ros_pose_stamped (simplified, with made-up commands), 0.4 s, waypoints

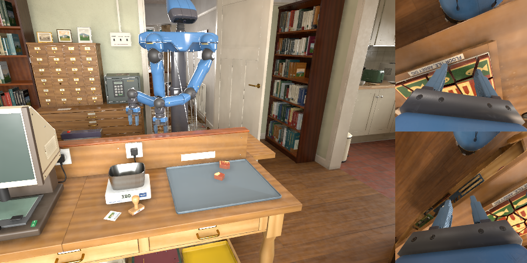R 272 -413 96, 3 -3 -100, 49 87 -1, 43. L 407 -226 48, 1 0 -100, 50 87 0, 64. Base. Camera 2040 -355 642, -91 23 -34, 24 97 0
right_pose: {position: {x: 0.2716, y: -0.4125, z: 0.0955}, orientation: {x: 0.253, y: 0.967, z: -0.012, w: 0.018}}
right_gripper: {position: 0.0432}
left_pose: {position: {x: 0.4069, y: -0.2262, z: 0.0481}, orientation: {x: 0.260, y: 0.966, z: 0.001, w: 0.003}}
left_gripper: {position: 0.0636}
base: {forward: 0.0000, left: 0.0000, turn_left: 0.000}

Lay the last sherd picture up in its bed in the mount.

right_pose: {position: {x: 0.2745, y: -0.4070, z: 0.0961}, orientation: {x: 0.253, y: 0.967, z: -0.012, w: 0.018}}
left_pose: {position: {x: 0.4032, y: -0.2133, z: 0.0762}, orientation: {x: 0.251, y: 0.968, z: 0.001, w: 0.003}}
left_gripper: {position: 0.0616}
base: {forward: 0.0001, left: -0.0002, turn_left: 0.000}
